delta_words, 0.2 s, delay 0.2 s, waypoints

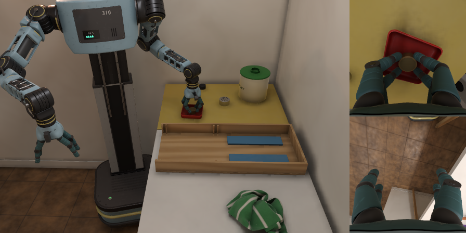R -441 708 815, 0 100 0, 98 0 19, 112, tips 19 -66 131, 19 66 131, -19 66 131, -19 -66 131. L 59 898 1360, 0 100 0, -98 0 -19, 22, tips 19 19 130, 19 -19 130, -19 -21 130, -19 21 131. Base. Camera 928, -2 57 82, 100 4 0

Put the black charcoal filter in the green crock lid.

R right 1 tipaway 0 L up 10 tipright 1 open 7t500504500i500498500m500499500r500502500 B500500500
